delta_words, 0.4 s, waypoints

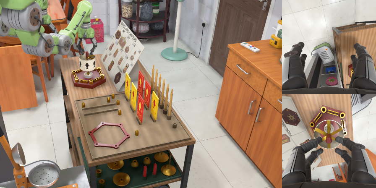R -278 846 1691, 0 100 0, -100 0 -9, 34, tips 19 -25 147, 18 25 146, -18 25 147, -18 -25 147. L -570 859 1900, 0 100 -1, 99 0 12, 126, tips 18 74 147, 18 -74 147, -18 -74 147, -18 74 147. Base. Camera 1028, 2 56 83, 100 -4 0

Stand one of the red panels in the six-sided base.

R up 5 away 1 open 1t500500500i500500500m500500500r500500500 L right 0 tipaway 0 B500500500
